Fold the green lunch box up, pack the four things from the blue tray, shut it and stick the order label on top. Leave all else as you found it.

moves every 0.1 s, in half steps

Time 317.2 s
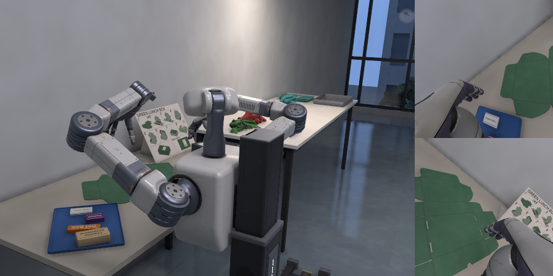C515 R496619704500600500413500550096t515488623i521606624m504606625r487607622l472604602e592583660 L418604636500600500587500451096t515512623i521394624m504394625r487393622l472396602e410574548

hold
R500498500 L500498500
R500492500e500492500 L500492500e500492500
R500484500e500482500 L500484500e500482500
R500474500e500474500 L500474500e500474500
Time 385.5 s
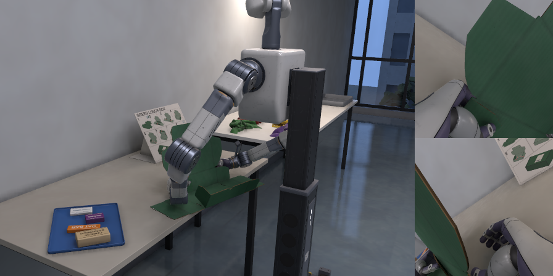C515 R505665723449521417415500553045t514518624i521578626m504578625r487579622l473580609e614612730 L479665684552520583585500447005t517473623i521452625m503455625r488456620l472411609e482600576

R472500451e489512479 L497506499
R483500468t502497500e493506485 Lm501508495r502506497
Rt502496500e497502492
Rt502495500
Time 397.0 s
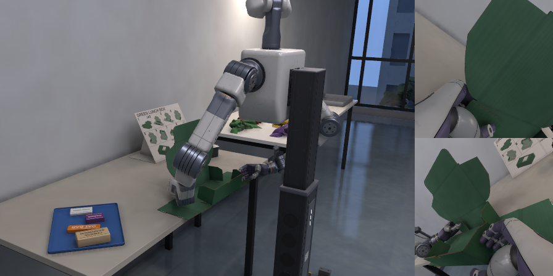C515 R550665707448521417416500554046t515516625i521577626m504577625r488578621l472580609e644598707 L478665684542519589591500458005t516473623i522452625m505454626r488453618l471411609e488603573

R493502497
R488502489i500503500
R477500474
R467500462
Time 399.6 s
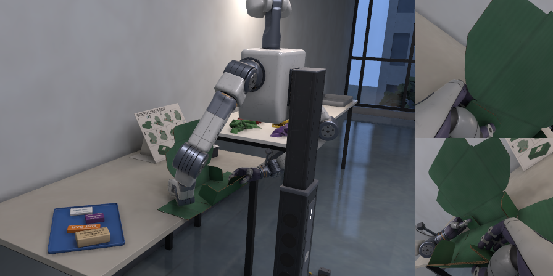C515 R539665692448521417416500554030t515523624i521565625m504572625r488577621l472567609e640602700 L478665684542519589591500458005t516473623i522452625m505454625r488453619l471411609e489603573

Rt503529491i499490495m501491497r500497500
Rt502522493i500490496r500497500l501499500
Rt500513496i500488497m500494499r500497500l501498500
R497502502t499509497i500488497m500495500r500497500
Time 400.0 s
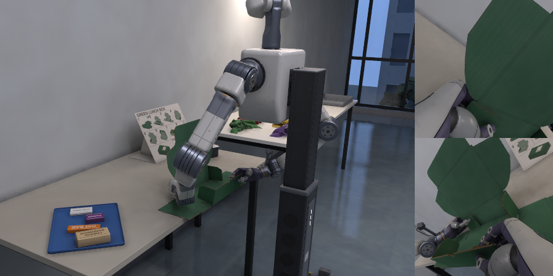C515 R539665692448521417416500554007t517539620i521560623m505564623r488574621l473566609e640602700 L478665684541519589591500458005t516473623i522453625m505454625r488453619l471411609e489603573

Rt499504499i500490497
R496500500t499507498i499490497m500497500r500498500l500499500
Rt500512496i499489496m500496499r500497500
Rt500517494i499489496l500499500
R496502498t501521491i500487495m500495498r500497500l500498500
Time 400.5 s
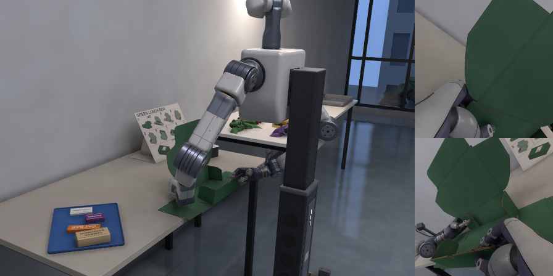C515 R539665692448521417416500554006t516538622i520557623m504560623r488570621l473564609e640602700 L478665684541519589591500458005t516473623i522453625m505454625r488453619l471411609e489603573

Rt502523489i500485493r500496499
Rt502523489i499484493m500494497r500496499l500498500
Rt501524490i498482493m500491497
Rt501523490i499483493r500498500l500498500
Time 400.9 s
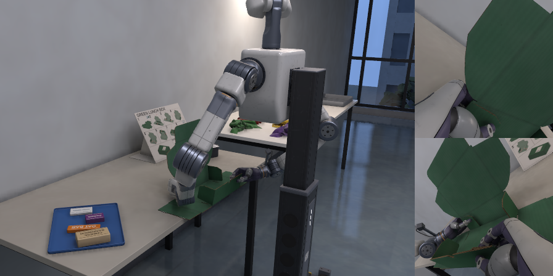C515 R539665692448521417416500554005t516539622i519557624m504560623r488566620l473563609e639602700 L478665684541519589591500458005t516473623i522453625m505454625r488453619l471411609e489603573

R496502498500500500500t501521491m500492497
Rt501518493i501489496m500493497
Rt499514495i499492497m500494498l500498500
Rt499512496m501495498
Rt498510497i499491497m501496498
Rt499507498i499494498m500497499
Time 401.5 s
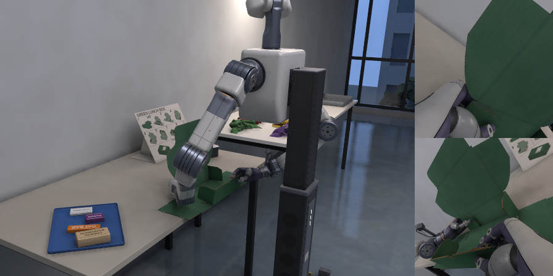C515 R538665692447521418416500554006t515537623i521556624m505559624r488564620l473561610e639602700 L478665684541519589591500458005t516473623i522453625m505454625r488453619l471411609e489603573

R497502499t500503499i500498499m499499499l500500499
R498502501t500500499i500502500m499501500r500501500l500502500
R500502504t500498499i501504500m500504500r500504500l500504500
R504502510t500496500i500505500m500505500r500506500l500506500
R506500517t500486501i500514501m500513501r500511501l499514500
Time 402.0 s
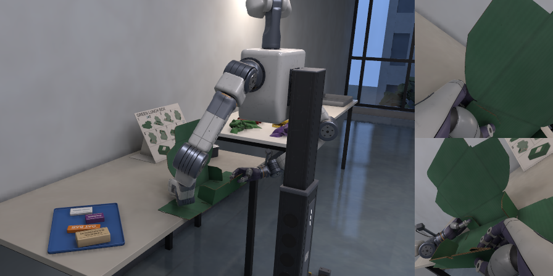C515 R539665693448521417416500554014t515533623i522561624m504563624r488568620l473565609e639602700 L478665684541519589591500458005t516473623i522453625m505454625r488453619l471411609e489603573

R510500524t500484501r500507501l500511500
R516500533t500485501i500509501m500508501r500503501l500508500
R518502540t500495501m500504501
R521502556t500501500m500501500e507496533
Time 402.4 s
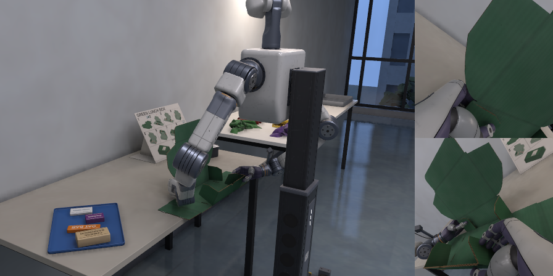C515 R542665699447521418416500554043t515516624i522573626m504575625r488575622l473577609e640601703 L478665684541519589591500458005t516473623i522453625m505454625r488453619l471411609e489603573

R520500570e504496545 Li496520489
R522498592t500503500m500499500e502496553
R528498601t500503500e501496551 L502514499497498502500
R540502576502508499500t500501500e512488523 L503514498
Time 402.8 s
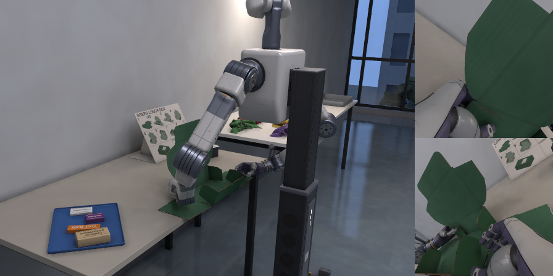C515 R546665713447521418416500554040t515519624i522573626m504575625r488574622l473577609e641600712 L478665684541519589591500458005t516473623i522453625m505454625r488453619l471411609e489603573

R550504535505516497500 L503514498497496502500
R559510482507526493500 L505514497498496501500
R561518447509534492500 L505516497498496501500
R554532436507534493500
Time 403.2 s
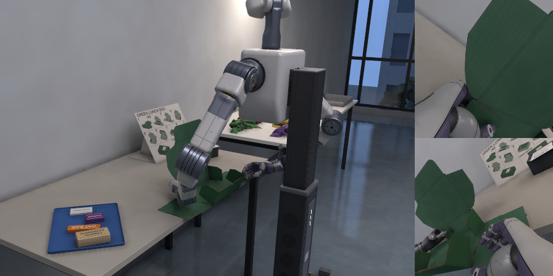C515 R557667716436527428425500566039t515520624i522573626m504574625r488574622l473577609e647595702 L478665684539519590592500461005t516473623i522452625m505454625r488453619l471411609e490604572

R542548443507530493500 L503516498497498502500
R523578465504518495500
R504600483e440556498
R487604501e427568531 Lt503466486i496521488m501510493
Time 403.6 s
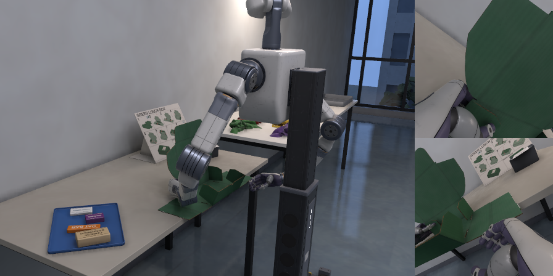C515 R563681708427531439436500576039t515520624i522573626m504574625r488574622l473577609e640599689 L478665684538519591592500461005t516473623i522452625m505454625r488452619l471411609e491604572

R474590511
R454554524
R438518536
R448476535 Lt500469487i496524487m503511493
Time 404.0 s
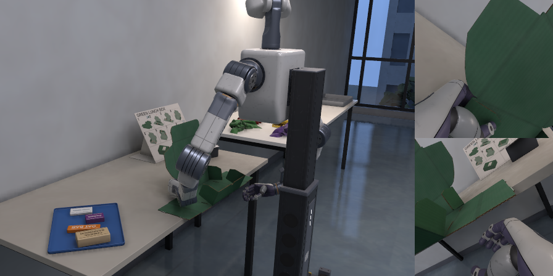C515 R555693712427531438435500576039t515520624i522573626m504574625r488574622l473577609e628609695 L478666684538520591592500462004t519471623i522451625m503453625r488452619l471411609e491604572

R469446526
R488424515e560460493
R496414509 Lt498469487
R498418501505496504500
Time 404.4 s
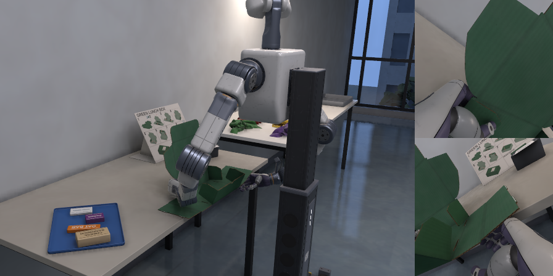C515 R551680716428531438435500576039t515520624i522573626m504574625r488574622l473577609e637603695 L478666684538520591592501462004t519471623i521450625m503453625r488452619l471411609e491604572

R496430493511492510500
R489446490519484519500
R485462491526478526500i500501500 L505512497497500499500
R481474496531474530500i500501500e480520524
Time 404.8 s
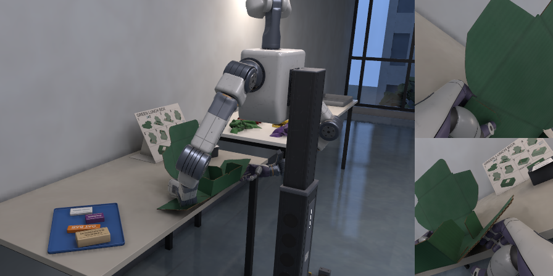C515 R549668714431531435429484568039t515520624i521574626m504574625r488574622l473577609e641600694 L478666684538520591592500461004t519471623i521450625m503453625r488452619l471411609e491604572

R480480498532474532500e475524532 Lt497470487m502512493
R475482501532472532500
R471484506532472529500
R468482513532472529500
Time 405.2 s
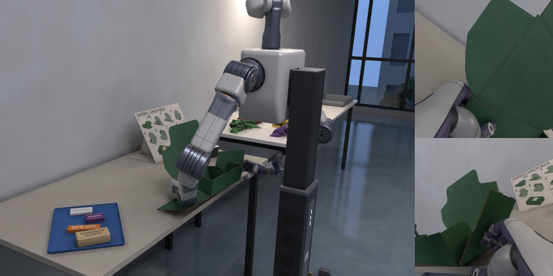C515 R545665714436532430424455548038t515520624i520571625m504574625r488574622l473577609e635605701 L478666684538520590592500461004t519471623i521450625m505453626r488452619l471411609e491604572

R467482516532474529500i501505500 Lt496470487i496525486m500511493
R471486514525478525500
R476490510518484517500i501507501
R487494506510492508500
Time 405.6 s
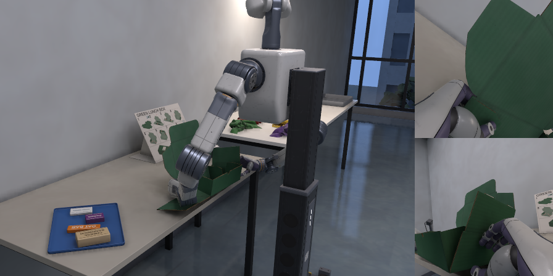C515 R541662717441534427428437528038t515520624i521571624m504574625r488574622l473577609e629609709 L478666684538520590592500461004t519471623i522450625m505453625r488452619l471411609e491604572

Ri500506501 Lt495470488i496525487
hold
R497500499500500500500i500505501
hold
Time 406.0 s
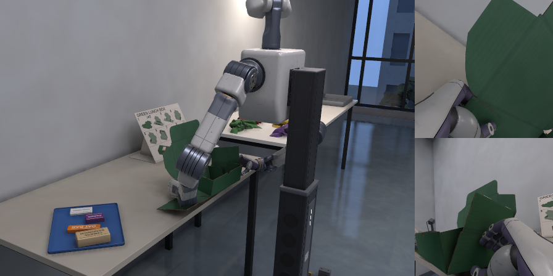C515 R540662717442535426429434525040t515520624i521574625m504574625r488574622l473577609e628610709 L478666684538520590592500461005t518471623i521450625m505453625r488452619l471411609e491604572

hold
Lt494469487
R500502500
R502504499 L505512497
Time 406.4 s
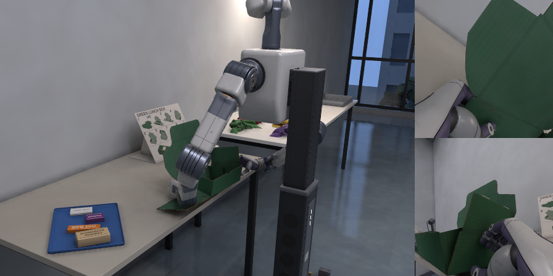C515 R540662717442535426429434525040t515520624i521575626m504574625r488574622l473577609e628610709 L478666684538520590592500461005t518471623i521451625m505453625r488452619l471411609e491604572

R502508496i500502500 L507512496499498503500
R506514494 L508512495500498504500
R506518491 L510512494501500506500
R508520490 L510512494501500506500
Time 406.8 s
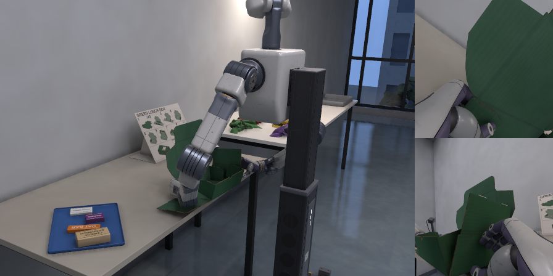C515 R541664716442535426429434525040t515520624i521575626m504574625r488574622l473577609e628610709 L479666683538519591592503461005t517471623i521451625m505453626r488452619l471411609e492604572

R508520490i501502500 L510512494501498506500
R507516493 L510512494501498506500
R504512495i501501500
Ri500501500
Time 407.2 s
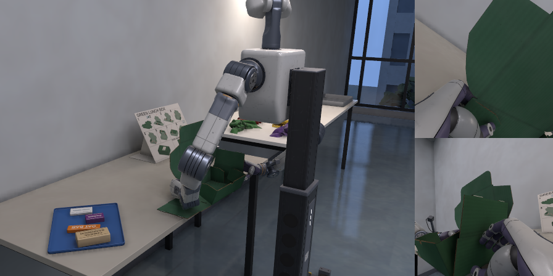C515 R543667715442535426429434525040t515520624i521575625m504574625r488574622l473577609e626611708 L480665682537518591592507462005t517471623i521451625m505452626r488451620l471411609e493605572

L505514497t495470487r501502499
hold
hold
R494490501505498504500
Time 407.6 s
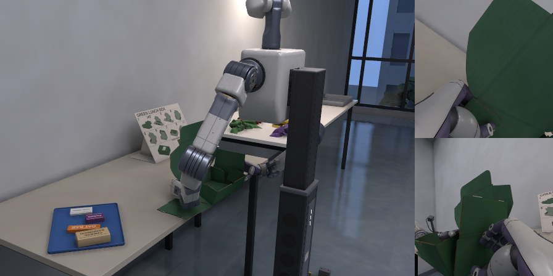C515 R543667715442535426429434525039t515520624i521574625m504574625r488574622l473577609e626611708 L480665682537518591592507462005t516472623i521451625m505452626r488451620l472411609e493605572

R487478501511496510500
R476462499518490517500e503498512
R468454494524484520500e498500520
R461452491529480524500e492502524
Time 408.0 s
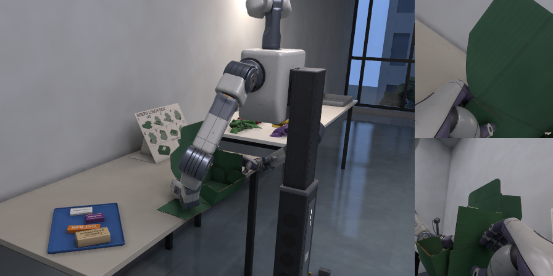C515 R538660714444538427436424509039t515520624i521574625m504574625r488574622l473577609e627611710 L481665682537518591592507462005t516472623i521452625m505452626r488451620l472411609e493605572

R460456489530476526500
R465464489529476527500
R469470491529476527500
R476476492528478525500
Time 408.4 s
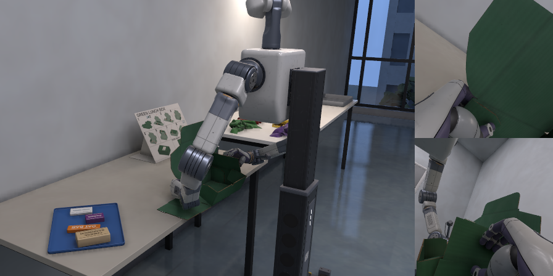C515 R532653712448543427452414483039t515520624i521574625m504574625r488574622l473577609e623612715 L481665682537518591592507462005t516472623i521452625m505452626r488451620l472411609e493605572

R477480493528478525500i500502501
R480484491526478524500
R481486493527480521500
R483490492530486507500
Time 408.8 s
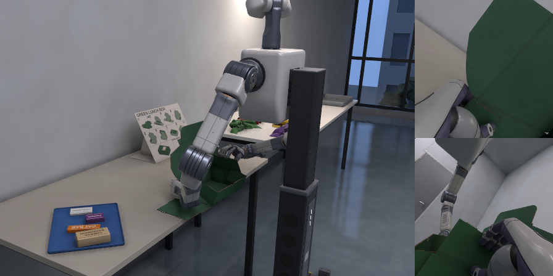C515 R529650711451550428469413461039t515520624i521573626m504574625r488574622l473577609e619613720 L481665682537518591592507462005t516472623i521452625m505452626r488451620l472411609e493605572

R485494488532490494500
R488498484533496482500i501503500
R489502486534500479500
R490502487528500480500
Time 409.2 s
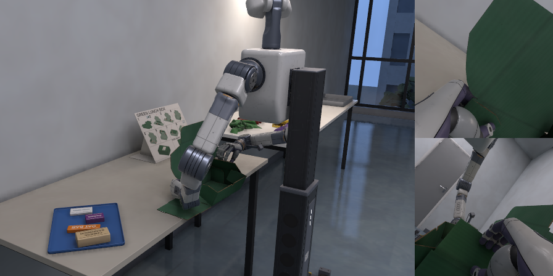C515 R527650709460570441462428442040t516519624i522575625m504574625r488574622l473577609e622611724 L481665682537518591592507462005t516472623i521452625m505452626r488451620l472411609e493605572

R492504491519500486500t499500501e512490516
R494504494m501500500e507494512
R496504498503502498500i499501500e504498502
R496504498t498500500
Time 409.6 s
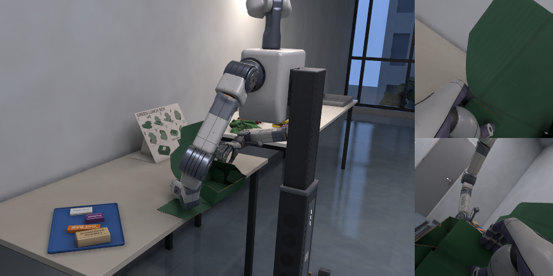C515 R527650708463575446458434437040t516520625i521575625m504574625r488574622l473577609e624609726 L481665682536518591592507462005t516472623i521452625m505452626r488451620l472411609e493605572

hold
Ri500500501
R495504496503500498500
R494506494509500492500 Lt494470488i496523488m501513493
